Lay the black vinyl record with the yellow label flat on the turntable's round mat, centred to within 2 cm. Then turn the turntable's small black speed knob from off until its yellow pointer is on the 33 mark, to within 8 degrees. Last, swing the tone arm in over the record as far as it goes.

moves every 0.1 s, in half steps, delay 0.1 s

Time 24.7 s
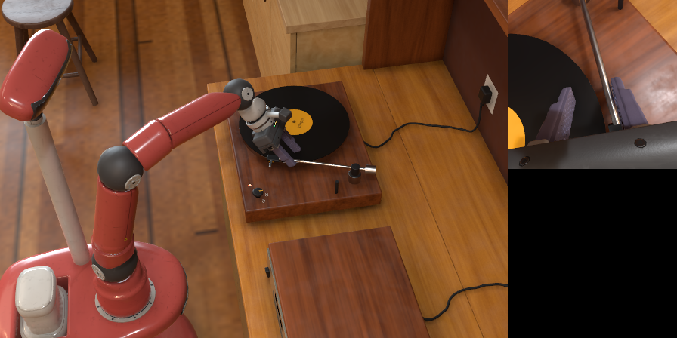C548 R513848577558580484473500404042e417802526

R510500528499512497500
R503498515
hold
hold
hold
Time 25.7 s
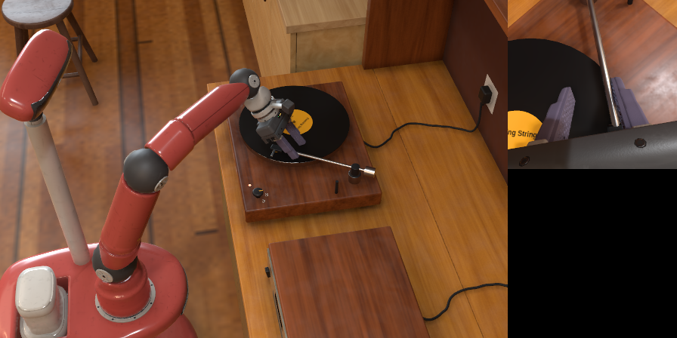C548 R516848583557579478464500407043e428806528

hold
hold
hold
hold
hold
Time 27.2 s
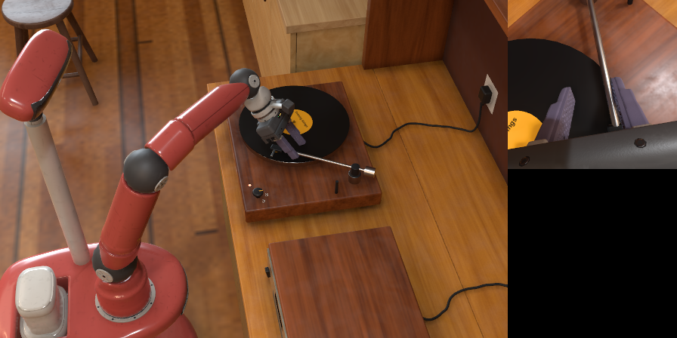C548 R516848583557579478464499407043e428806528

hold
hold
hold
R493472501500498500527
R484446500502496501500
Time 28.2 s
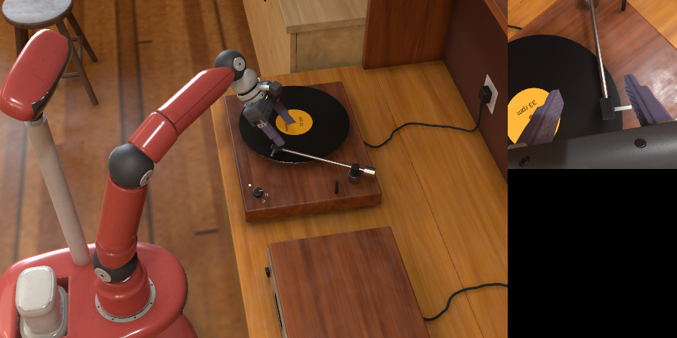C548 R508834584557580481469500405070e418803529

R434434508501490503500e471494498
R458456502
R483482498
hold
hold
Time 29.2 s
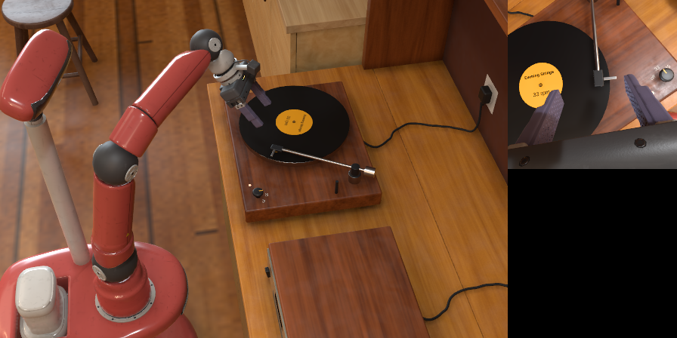C548 R494820586556582485475500403070e411801530

R499498497
hold
hold
hold
hold
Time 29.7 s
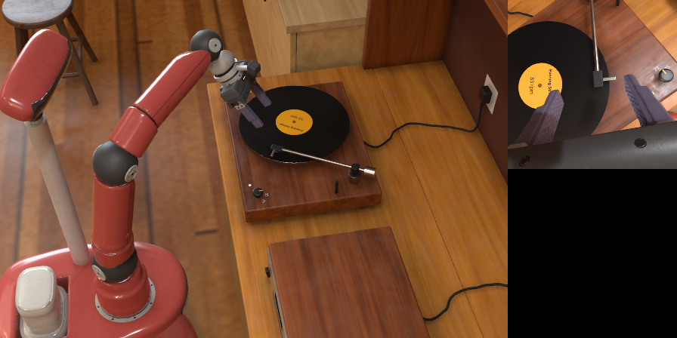C548 R494820586556582485475500403070e411801529

hold
hold
hold
hold
hold
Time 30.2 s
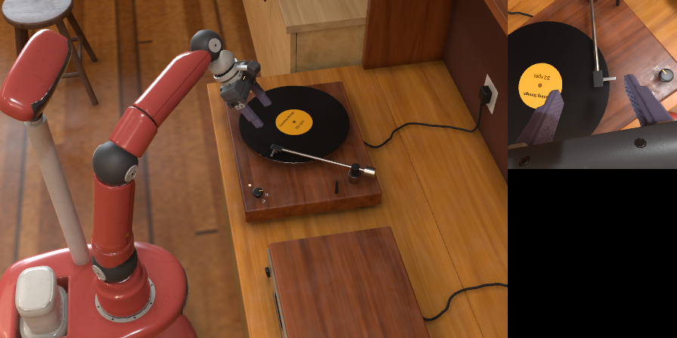C548 R494820586556582485475500403070e411801529

hold
hold
hold
hold
hold
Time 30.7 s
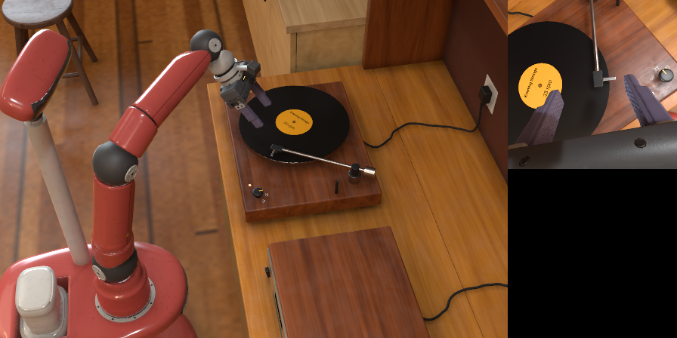C548 R494820586556582485475500403070e411801529

hold
hold
hold
hold
hold
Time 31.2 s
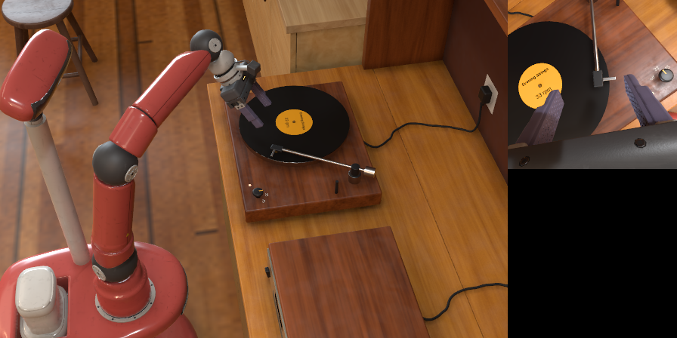C548 R494820586556582485475500403070e411801529

done
